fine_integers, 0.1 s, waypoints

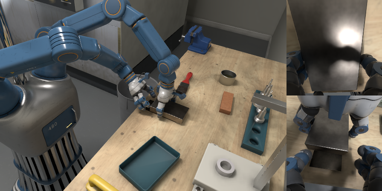R 487 269 947, 79 0 -62, 9 -99 12, 80, tips 0 -52 116, 15 51 117, -15 51 117. L 570 282 934, 7 0 -100, 0 -100 0, 92, tips 0 57 116, 15 -58 118, -15 -58 118. Camera 811 -446 1613, -34 69 -64, 87 49 6
48730,26878,94738,27607,2066,13392,7999,0,-5191,11629,1526,5067,11735,-1526,5068,11734,57008,28190,93429,31398,17,1043,9220,0,5708,11602,1514,-5772,11758,-1527,-5773,11758

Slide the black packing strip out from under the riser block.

49243,27180,93346,27597,2063,13445,7975,0,-5211,11628,1527,5037,11664,-1526,5037,11663,57291,28171,93367,31399,7,1045,8694,0,5067,11602,1514,-5773,11758,-1527,-5874,11758
